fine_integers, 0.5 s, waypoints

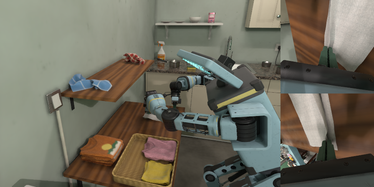R 409 -230 823, -4 47 -88, 5 -88 -47, 2. L 597 -211 823, 18 -49 -85, 3 87 -49, 2. Base. Camera 321 1062 1491, 24 -90 -37, -97 -26 -1
40896,-23025,82266,-26492,-849,315,216,59659,-21106,82263,-277,28561,-7607,212,0,0,0

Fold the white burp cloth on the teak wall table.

40905,-23084,82519,-26507,-834,332,1116,59732,-21147,82501,-295,28580,-7728,1712,-1,5,3
